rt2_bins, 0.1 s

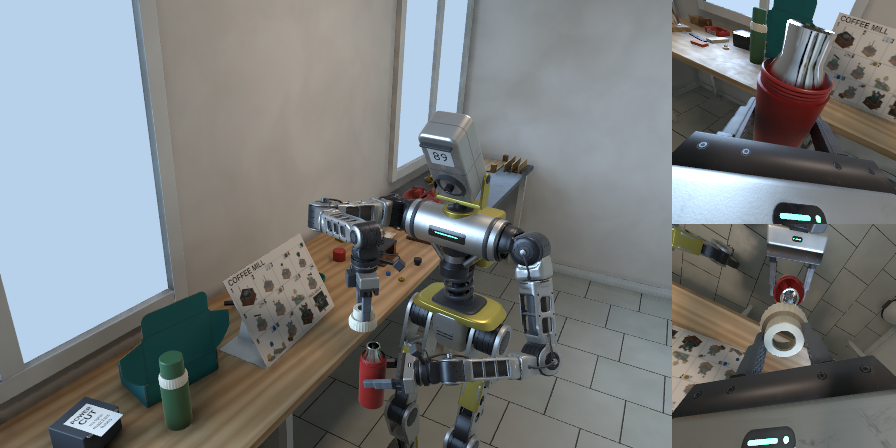R 471 -32 320, -1 0 -100, 65 76 -1, 48. L 463 -5 131, 46 -87 -21, -88 -47 0, 69. Base. Camera 1380 613 1010, -72 -58 -38, -63 77 1

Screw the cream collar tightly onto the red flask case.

0 125 135 118 128 128 134 157 128 128 128 128 128 128 121 128 128 128
